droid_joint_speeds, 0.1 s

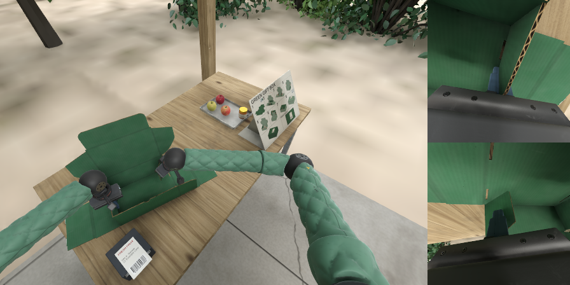R joints 57 44 -64 112 46 -75 43, 816 -144 72, 53 18 -83, -33 95 0, 0. L joints 82 36 -96 97 82 -80 60, 794 107 21, 0 0 -100, 5 100 0, 2. Torso joints 617. Base. Camera 244 -53 843, 56 -37 -74, -56 -83 -1

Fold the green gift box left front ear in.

[0.09, -0.44, 0.02, -0.34, -0.24, -0.69, 0.86, 1.00, 0.00, 0.00, 0.00, 0.00, 0.00, 0.00, 0.00, 1.00, 0.000, 0.000, 0.000, 0.00]
